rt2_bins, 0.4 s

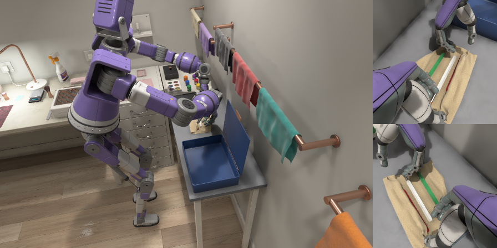R 443 -6 777, -63 0 -77, 68 47 -56, 38, tips 15 21 125, 21 72 126, 4 76 126, -13 73 122. L 444 157 777, -66 -1 -75, -57 66 49, 37, tips 15 -21 124, 21 -72 125, 4 -73 125, -13 -77 122. Base. Camera 232 -1137 1757, 8 75 -65, 99 -16 -6

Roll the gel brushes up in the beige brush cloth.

0 134 130 137 121 82 117 160 128 128 128 128 128 128 128 127 128 128 128 128 138 128 136 135 82 139 158 128 128 128 128 128 128 128 128 128 128 129 128 128 128 128
